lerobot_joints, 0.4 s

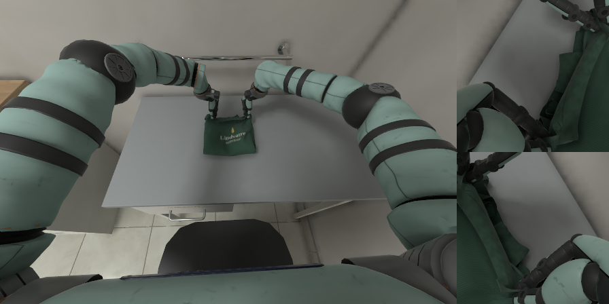R joints 84 37 -81 59 111 -70 37, 607 -115 241, -39 -3 -92, 84 39 -37, 0, tips 14 33 106, 18 43 106, 4 40 106. L joints 109 15 -140 50 -30 45 169, 607 32 242, -39 3 -92, -84 39 37, 0, tips 12 -31 105, 18 -43 106, 2 -40 107. Torso joints 233. Base. Head -3 52. Camera 139 -5 732, 50 -3 -86, -5 -100 1
{"right_j1.pos": 83.7, "right_j2.pos": 36.7, "right_j3.pos": -80.5, "right_j4.pos": 59.4, "right_j5.pos": 111.1, "right_j6.pos": -70.1, "right_j7.pos": 37.1, "right_grip.pos": 0, "right_thumb_x.pos": 13.5, "right_thumb_y.pos": 32.5, "right_thumb_z.pos": 105.8, "right_index_x.pos": 17.9, "right_index_y.pos": 42.9, "right_index_z.pos": 105.8, "right_middle_x.pos": 3.6, "right_middle_y.pos": 40.0, "right_middle_z.pos": 106.3, "left_j1.pos": 109.4, "left_j2.pos": 15.4, "left_j3.pos": -140.3, "left_j4.pos": 49.8, "left_j5.pos": -29.8, "left_j6.pos": 44.7, "left_j7.pos": 169.2, "left_grip.pos": 0, "left_thumb_x.pos": 12.3, "left_thumb_y.pos": -31.5, "left_thumb_z.pos": 104.8, "left_index_x.pos": 17.8, "left_index_y.pos": -42.8, "left_index_z.pos": 105.7, "left_middle_x.pos": 2.4, "left_middle_y.pos": -40.0, "left_middle_z.pos": 106.5, "t1.pos": 233.4, "forward.pos": 0.0, "left.pos": 0.0, "turn_left.pos": 0.0, "pan.pos": -3.0, "tilt.pos": 51.6}

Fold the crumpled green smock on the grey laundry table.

{"right_j1.pos": 82.9, "right_j2.pos": 35.2, "right_j3.pos": -80.4, "right_j4.pos": 57.0, "right_j5.pos": 110.8, "right_j6.pos": -69.7, "right_j7.pos": 35.5, "right_grip.pos": 0, "right_thumb_x.pos": 16.9, "right_thumb_y.pos": 66.1, "right_thumb_z.pos": 89.1, "right_index_x.pos": 15.6, "right_index_y.pos": 22.2, "right_index_z.pos": 95.5, "right_middle_x.pos": 4.2, "right_middle_y.pos": 28.6, "right_middle_z.pos": 99.6, "left_j1.pos": 107.5, "left_j2.pos": 14.5, "left_j3.pos": -140.3, "left_j4.pos": 47.4, "left_j5.pos": -30.1, "left_j6.pos": 45.1, "left_j7.pos": 168.4, "left_grip.pos": 0, "left_thumb_x.pos": 16.7, "left_thumb_y.pos": -61.1, "left_thumb_z.pos": 89.6, "left_index_x.pos": 15.9, "left_index_y.pos": -23.2, "left_index_z.pos": 95.5, "left_middle_x.pos": 5.0, "left_middle_y.pos": -27.8, "left_middle_z.pos": 99.1, "t1.pos": 233.3, "forward.pos": 0.0, "left.pos": 0.0, "turn_left.pos": 0.0, "pan.pos": -3.0, "tilt.pos": 51.6}
